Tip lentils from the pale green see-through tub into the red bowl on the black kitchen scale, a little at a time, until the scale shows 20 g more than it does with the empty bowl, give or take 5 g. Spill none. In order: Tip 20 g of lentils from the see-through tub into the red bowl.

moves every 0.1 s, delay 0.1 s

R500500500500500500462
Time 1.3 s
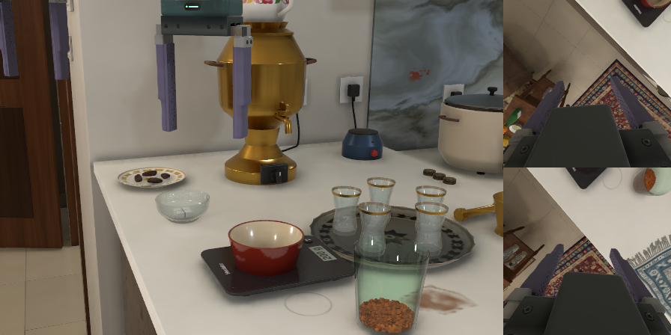C516 R484534406500600500591500458080e494475351 L424522444500600500591500458080e374467467

R502500501500501499500
R505501503501502499500
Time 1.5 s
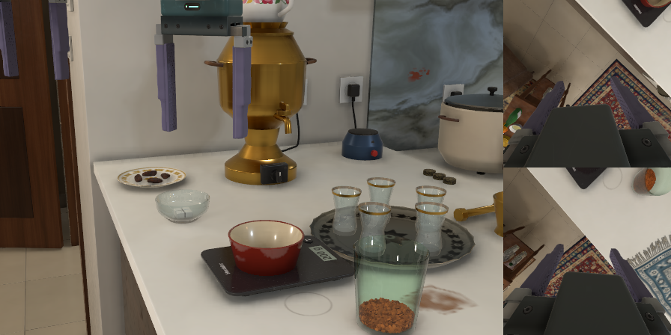C516 R484534406500600500591500458080e494475351 L424522444500600500591500458080e374467467

R512501506502504498500
R519502510503507496500
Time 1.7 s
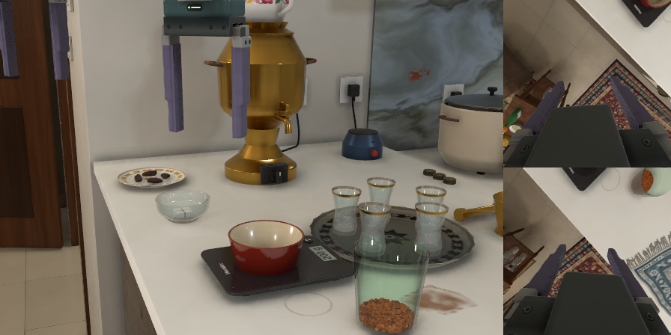C516 R486534407501600501590499456062e494475352 L424522444500600500591500458080e374467467

R527502515504510494500
R534503518505513492500
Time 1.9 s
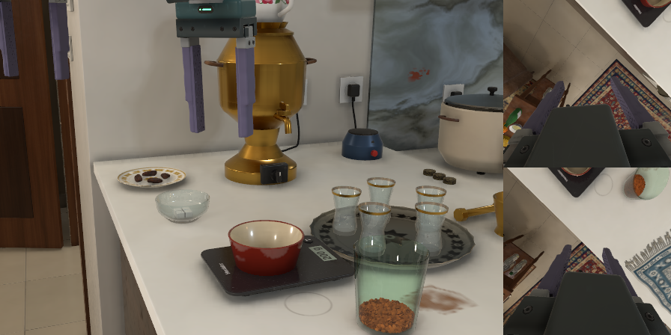C516 R492535410506600503586497449044e494476353 L424522444500600500591500458080e374467467

R538504521505515491500
R541504522506516491500
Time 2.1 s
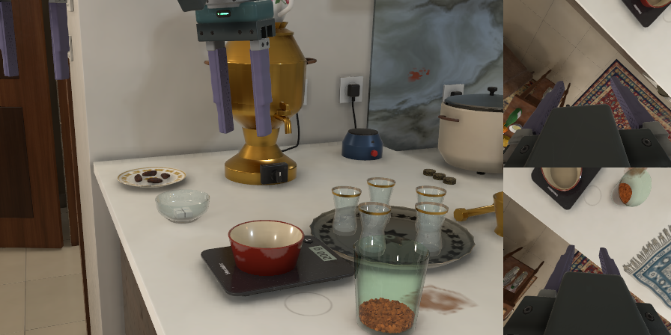C516 R500535414512599506580494440042e494477355 L424522444500600500591500458080e374467467

R542504522506516491500
R542503522506516490500
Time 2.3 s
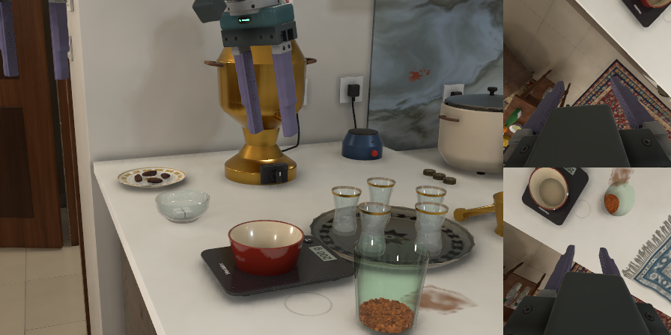C516 R509536419519598508572492431042e494479359 L424522444500600500591500458080e374467467

R541503522506516490500
R542503521506515490500
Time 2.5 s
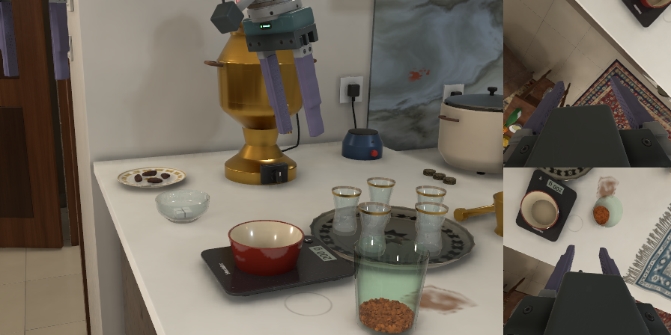C516 R515537422525596509565490425042e493480361 L424522444500600500591500458080e374467467

R542503521506515490500
R540503521506515490500
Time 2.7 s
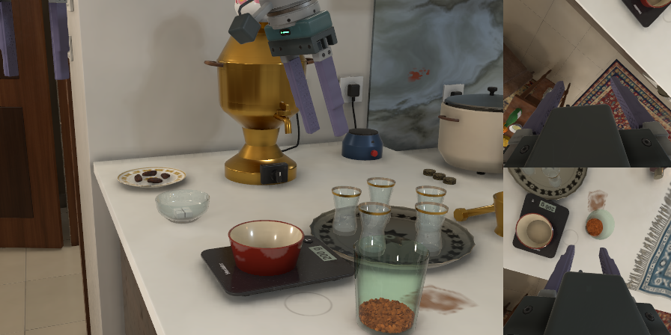C516 R524538427532594510556489418042e493482365 L424522444500600500591500458080e374467467

R535502518506514492500
R529502515505511493500
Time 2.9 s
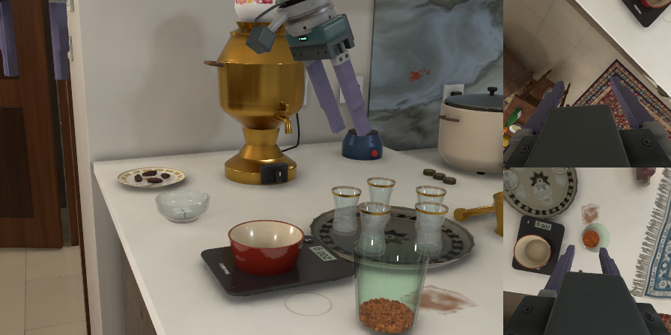C516 R534538432541591509543490410042e492484373 L424522444500600500591500458080e374467467

R522501511503508494500
R514501507502505496500
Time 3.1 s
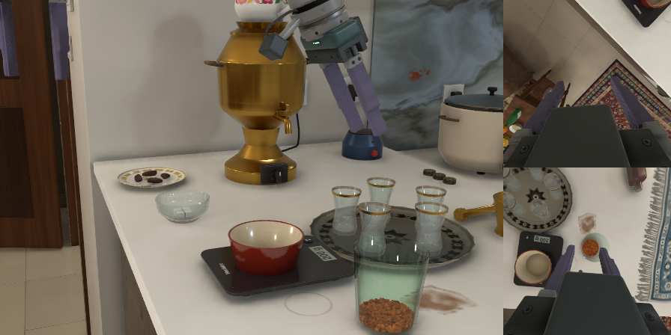C516 R539539434545589509537490408042e491484377 L424522444500600500591500458080e374467467

R507500504502503498500
R503500501
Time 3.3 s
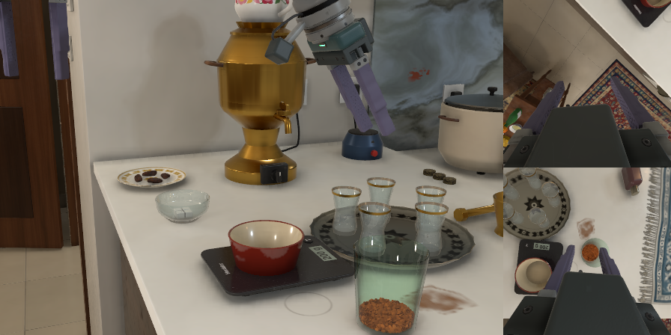C516 R541539435546588509535491407042e491485379 L424522444500600500591500458080e374467467

hold
hold
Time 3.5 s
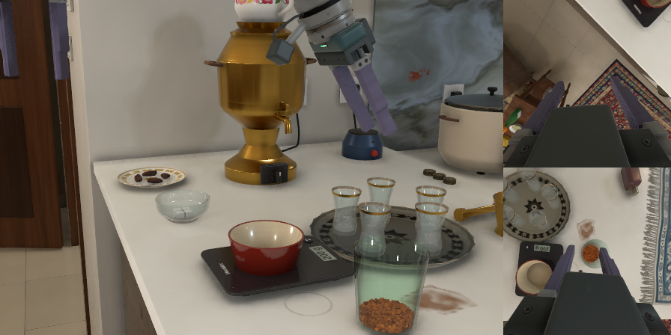C516 R541539435547588509534491407042e491485379 L424522444500600500591500458080e374467467

hold
R500502500 L500502500
R500508500e500507500 L500508500e500508500
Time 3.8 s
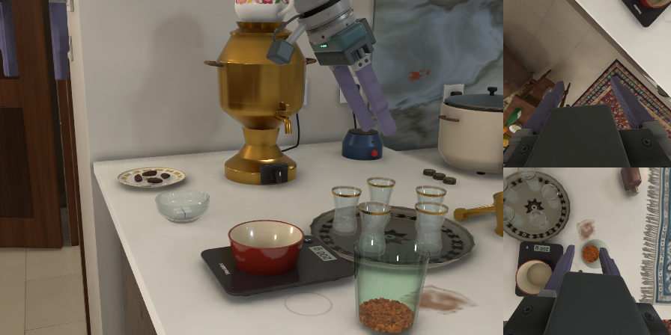C516 R541539435547588509535491407042e491485379 L424522444500600500591500458080e374467467

R499516500e500516500 L500515500e500516500
R499522500e500522500 L500521500e500521500
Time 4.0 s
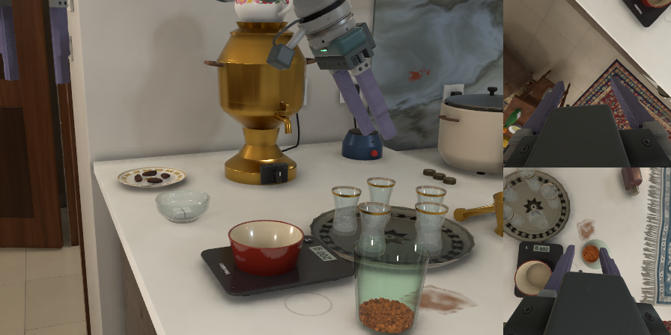C516 R541542435547588509535491407042e491488379 L424526444500600500591500458080e374471467

R500526500e499523501 L500526500e500523500
R500526500e499523501 L500527500e499524499
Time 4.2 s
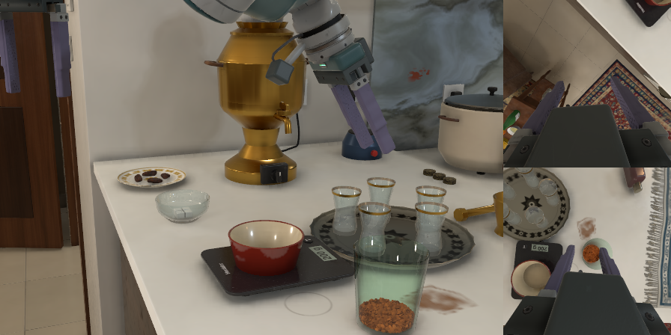C516 R541548435547588509535491407042e491493379 L424531444500600500591500458080e374476467

R500523500e500521501 L500523500e500522500
R500520500e500521500 L500520500e500521500
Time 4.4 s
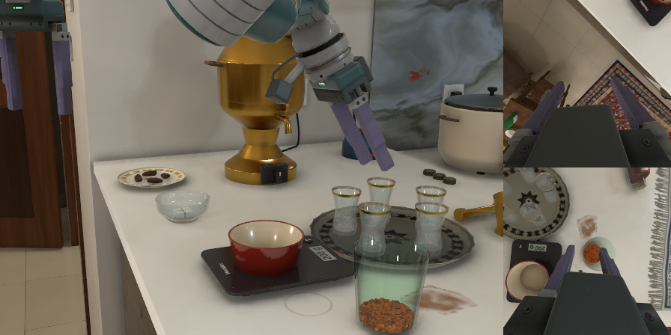C516 R541553435547588509535491407042e491497379 L424536444500600500591500458080e374480467

R500521500e500521500 L500521500e500521500
R500521500e500521500 L500521500e500521500
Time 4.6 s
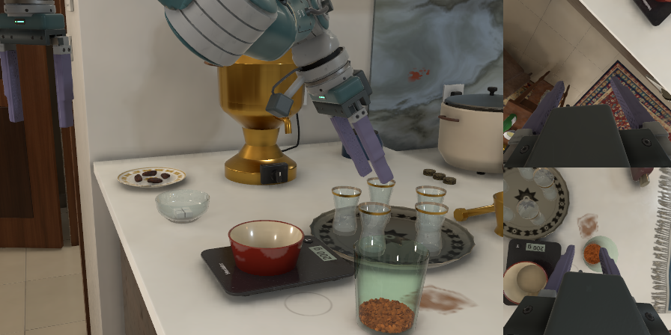C516 R541557435547588509535491407042e491502379 L424541444500600500591500458080e374485467

R500520500e500521500 L500520500e500521500
R500520500e500521500 L500520500e500521500
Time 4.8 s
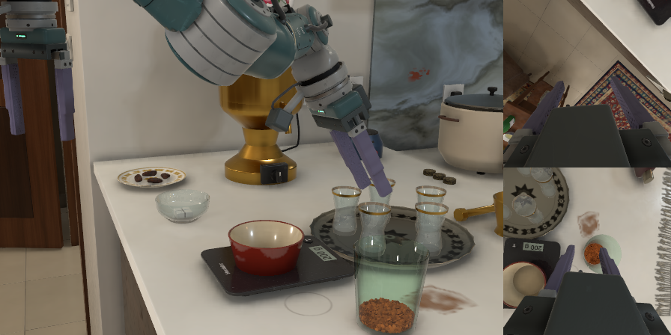C516 R541562435547588509535491407042e491506379 L424545444500600500591500458080e374489467

R500521500e500521500 L500521500e500521500
R500518500e501520500 L500517500e500519501
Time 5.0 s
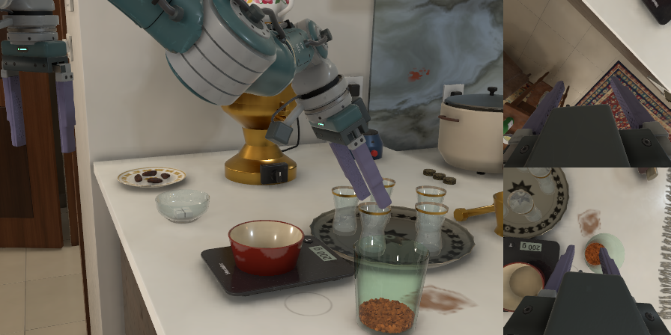C516 R541566435547588509535491407042e491511379 L424550444500600500591500458080e374494467

R500511500e502516499 L500511500e501514501
L500504500
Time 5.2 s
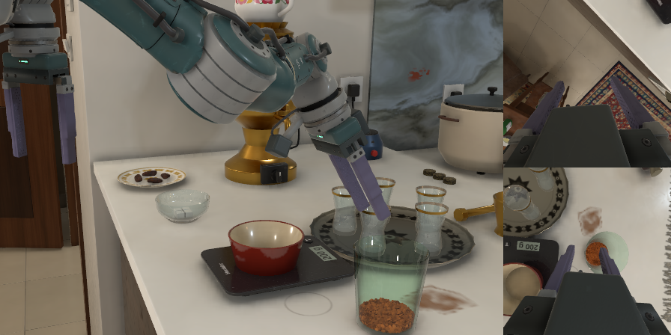C516 R541569435547588509535491407042e491514379 L424552444500600500591500458080e374497467

hold
hold
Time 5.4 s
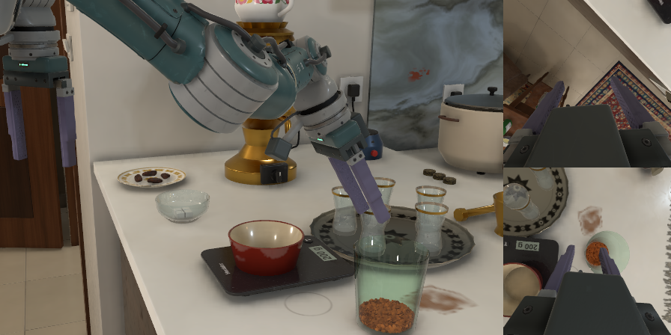C516 R541569435547588509535491407042e491515378 L424552444500600500591500458080e374497467

hold
hold
R500503500
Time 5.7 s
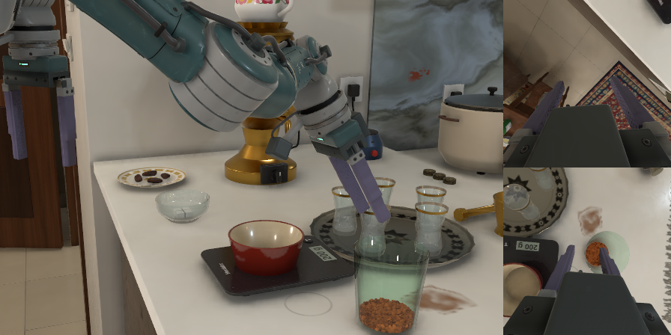C516 R541569435547588509535491407042e491514378 L424552444500600500591500458080e374497467

R500506500
R501511500
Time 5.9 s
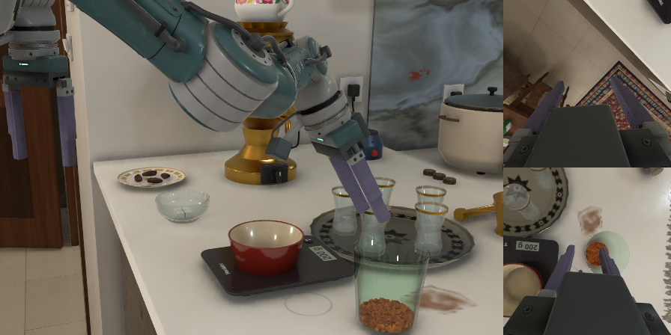C516 R541570435547588509535491407042e491515379 L424552444500600500591500458080e374497467

R502516499499500500500
R502521499
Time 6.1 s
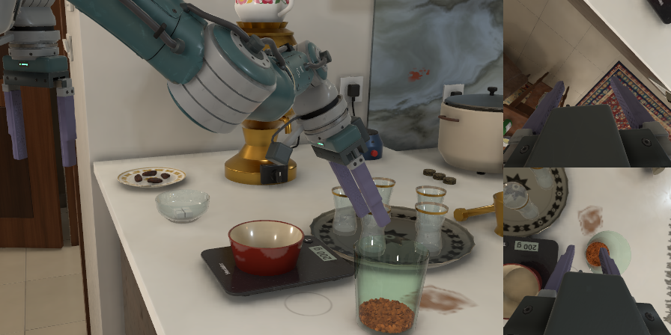C516 R541572435547588509535491407042e490515380 L424552444500600500591500458080e374497467

R503524499
R502523499
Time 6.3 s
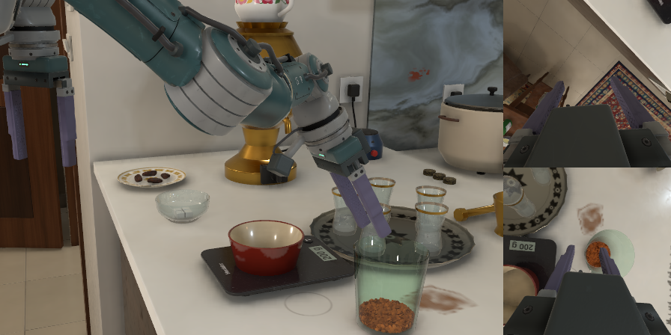C516 R542577435547588508535490407042e489516381 L424552444500600500591500458080e374497467

R502518500
R502512500
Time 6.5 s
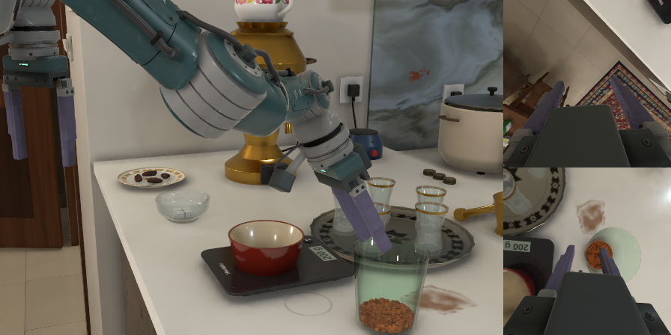C516 R542582434547588508535490407042e488517382 L424552444500600500591500458080e374497467

R502508500
hold
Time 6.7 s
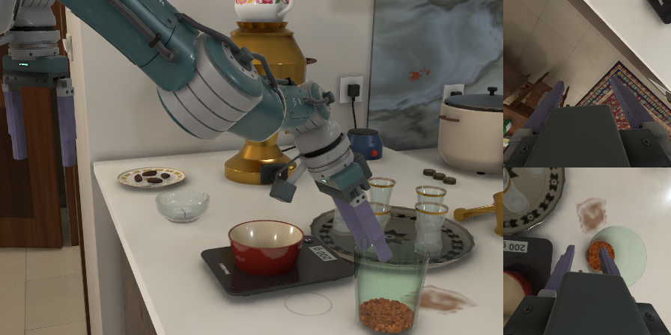C516 R543584435547588508535490407042e488517383 L424552444500600500591500458080e374497467

hold
R499500500
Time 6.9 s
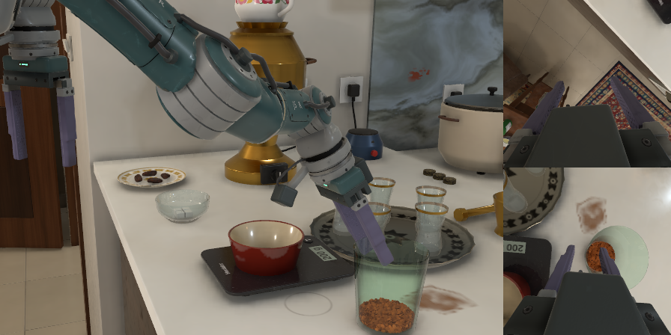C516 R543584435547588508535490407042e488517383 L424552444500600500591500458080e374497467

R499500499500500500460
R500500500500500500460
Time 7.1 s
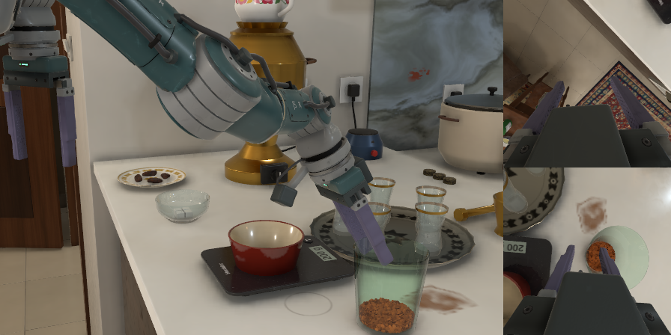C516 R543584434547588508535490407042e487518383 L424552444500600500591500458080e374497467

R501500500500500500460
hold
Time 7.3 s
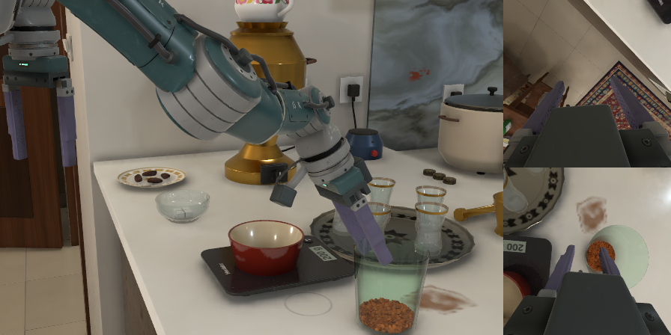C516 R543584434547588508535490407042e487517383 L424552444500600500591500458080e374497467

R500500500500500500468
hold
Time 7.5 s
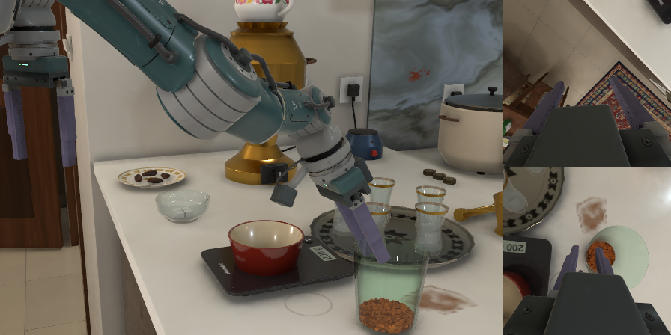C516 R543584434547588508535490407019e488517383 L424552444500600500591500458080e374497467

hold
hold
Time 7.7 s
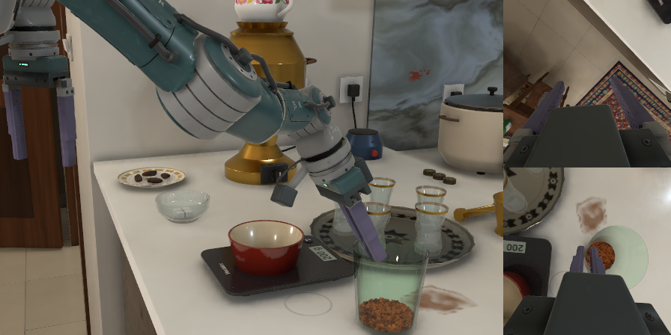C516 R543584434547588508535490407008e488517383 L424552444500600500591500458080e374497467

hold
hold
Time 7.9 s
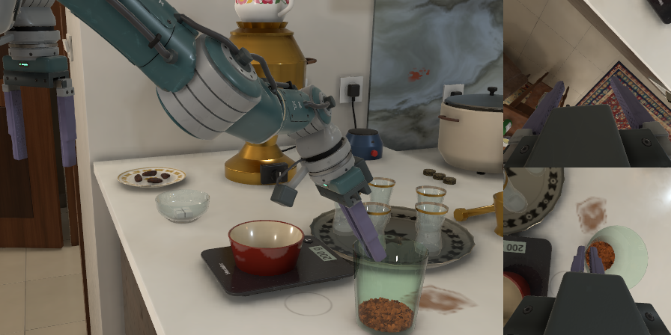C516 R543584434547588508535490407008e488517383 L424552444500600500591500458080e374497467

hold
hold
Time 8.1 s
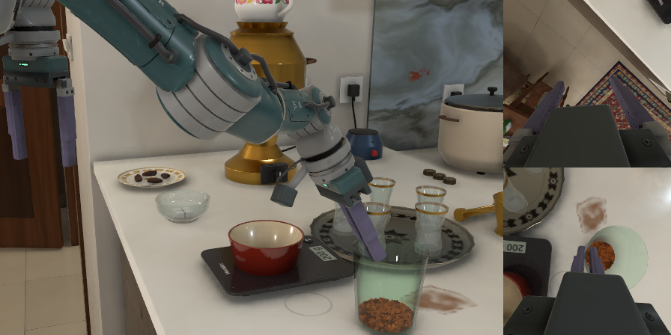C516 R543584434547588508535490407008e488517383 L424552444500600500591500458080e374497467

R500495500
R499489500
R500480500
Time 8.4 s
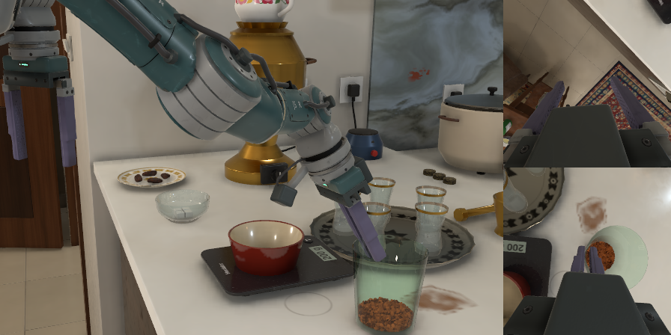C516 R542583435547588508535491407008e488517382 L424552444500600500591500458080e374497467

R501475500
R501477500
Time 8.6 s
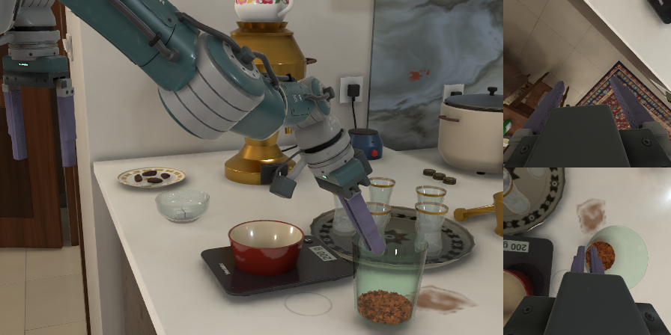C516 R542580434547588508535491407008e489517381 L424552444500600500591500458080e374497467

R501484499
R500492500
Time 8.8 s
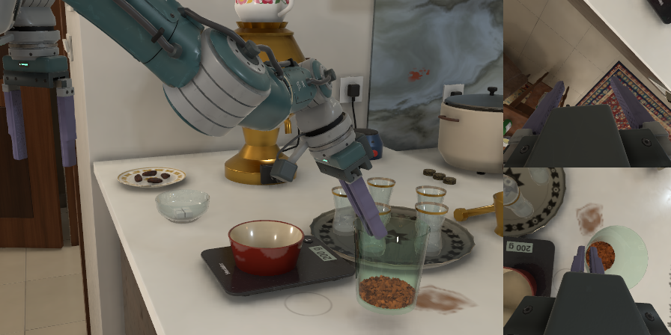C516 R542574434547588508535491407008e490515380 L424552444500600500591500458080e374497467

hold
hold
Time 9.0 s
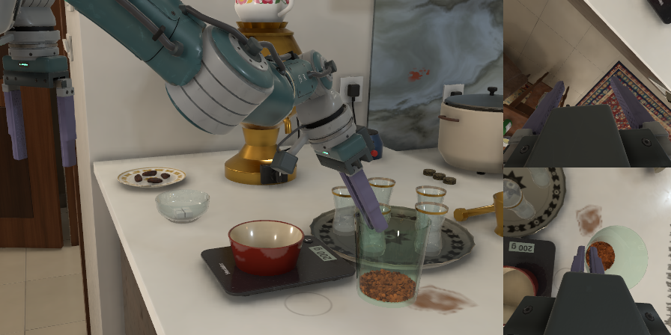C516 R542573434547588508535490407008e490515380 L424552444500600500591500458080e374497467

hold
R498498503
R495495507501500500500
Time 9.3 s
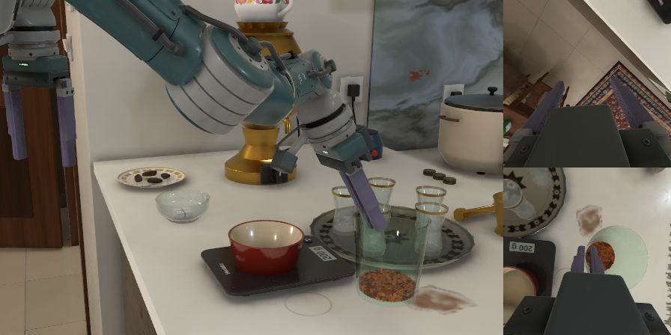C516 R542573434547588508535490407008e490515380 L424552444500600500591500458080e374497467

R490490515503500500500
R485485521505501501500
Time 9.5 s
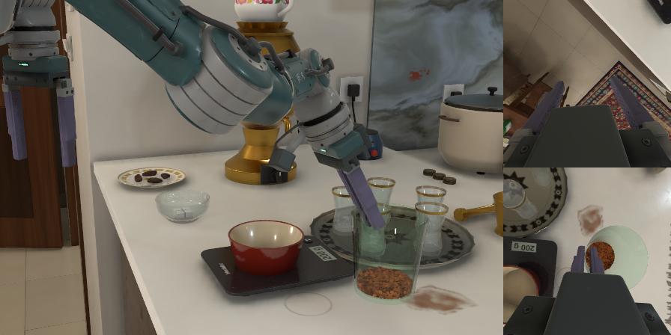C516 R541572436547588509535491407008e490515380 L424552444500600500591500458080e374497467

R479479529509502503500
R476475533513503505500
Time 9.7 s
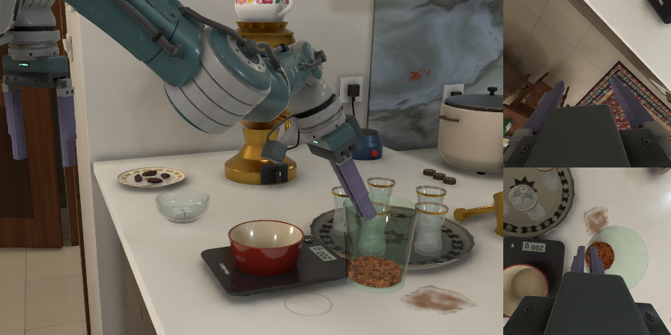C516 R537568441546588513534496406008e489516383 L424552444500600500591500458080e374497467

R476474534516503506500
R478476532518503506500
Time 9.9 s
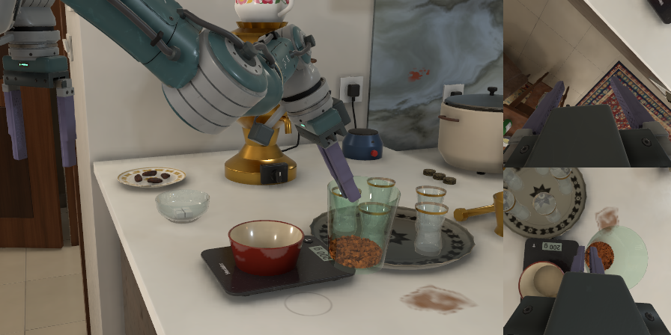C516 R532563449542588521531508405008e488516384 L424552444500600500591500458080e374497467

R479479530518503505500e496504500
R480482529518504505500
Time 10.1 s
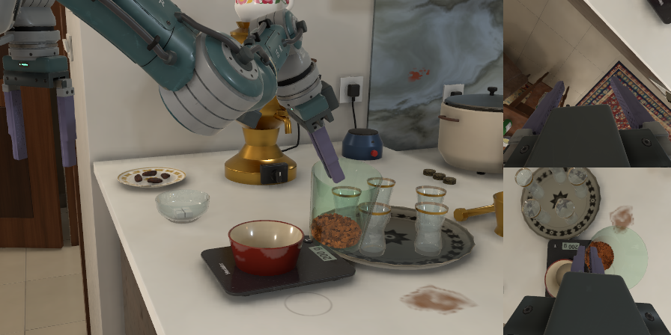C516 R527558456539586532529522407008e487517384 L424552444500600500591500458080e374497467

R481486527518504505500
R481489526518504505500
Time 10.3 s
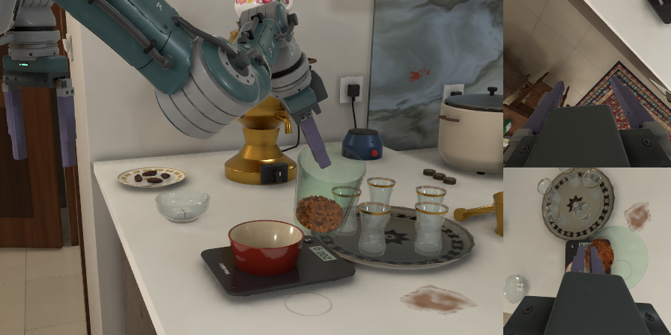C516 R523554462537583542525535410008e485519384 L424552444500600500591500458080e374497467

R482492524517504504500
R483494523518504504500
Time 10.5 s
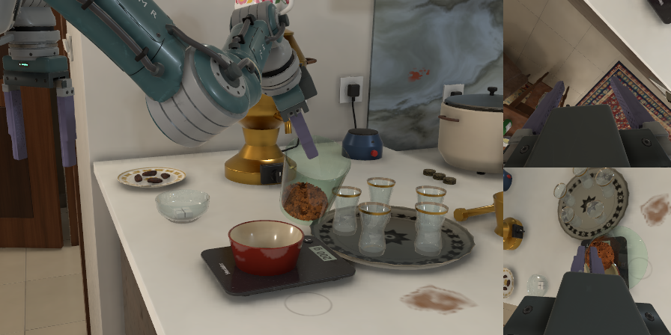C516 R519552467536578552521547414008e483521384 L424552444500600500591500458080e374497467

R483497521518503504500
R484499519518503504500
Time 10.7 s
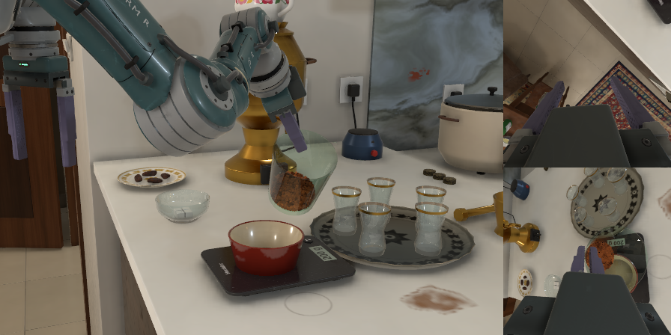C516 R516551472536571561517559421008e479524383 L424552444500600500591500458080e374497467

R484500517518504504500
R485501514518504503500
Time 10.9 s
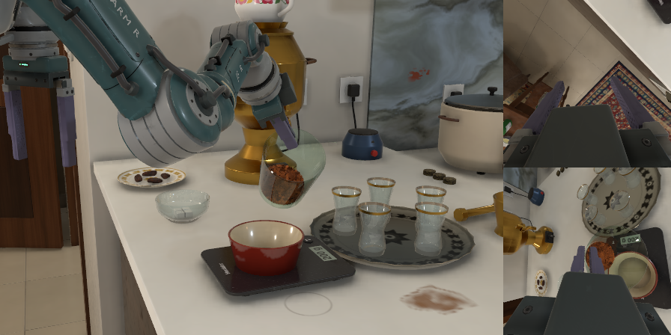C516 R513551475535565567514567427008e477526383 L424552444500600500591500458080e374497467

R486502511518503503500
R488503508518503503500
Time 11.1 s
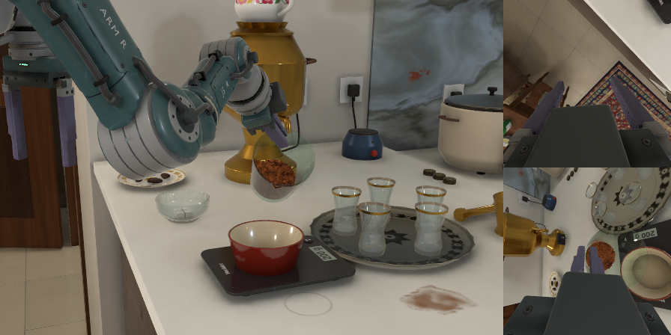C516 R509552479536554576510579439008e470530381 L424552444500600500591500458080e374497467

R491502505519503503500
R492503502519503502500
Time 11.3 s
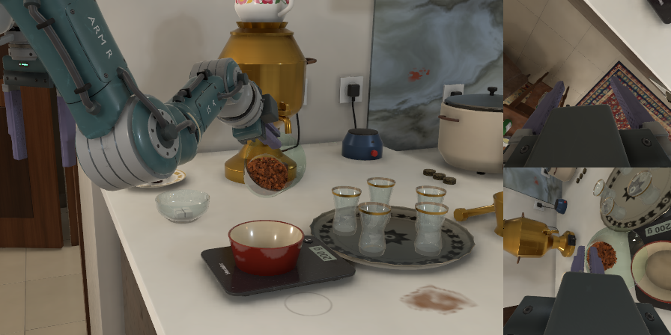C516 R507552480537544582507586450008e465532379 L424552444500600500591500458080e374497467

R494503498518502502500
R495504495518501502500
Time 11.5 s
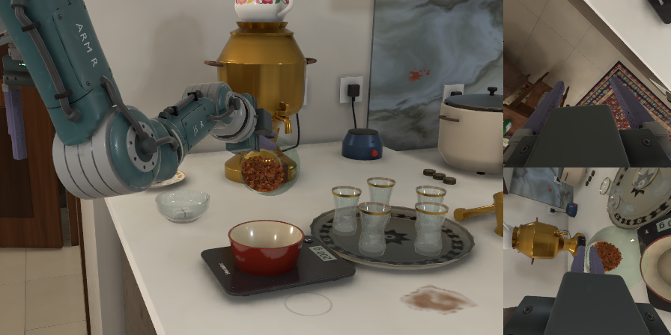C516 R506553480538533586504593463008e461533376 L424552444500600500591500458080e374497467

R499504491519501502500
R500505489518501502500
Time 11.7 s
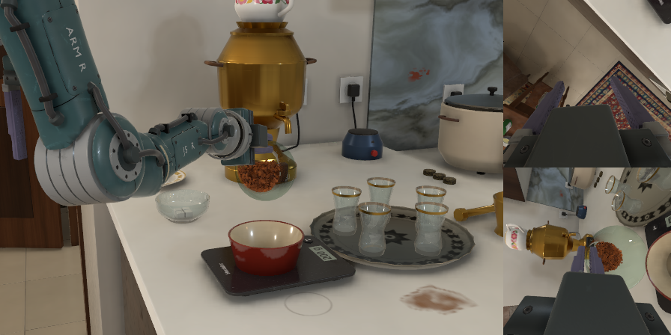C516 R505554479538525589503596472008e460534375 L424552444500600500591500458080e374497467

R501505488517501502500
R501504488515500502500
